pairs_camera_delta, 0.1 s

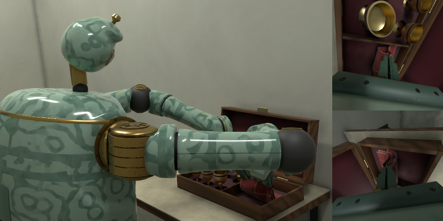R 314 219 1243, 25 69 68, -58 67 -47, 2. L 256 210 1323, 47 74 48, 59 -67 45, 2. Base. Camera 586, -8 -97 -21

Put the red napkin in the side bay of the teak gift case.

R: position x=-7 y=+11 z=-4 rotation rx=+0.2 ry=+0.1 rz=-0.4 grip=-2 | L: position x=-7 y=+12 z=-3 rotation rx=+0.0 ry=+0.0 rz=+0.1 grip=-2 | base forward=+0 left=+0 turn_left=+0.0
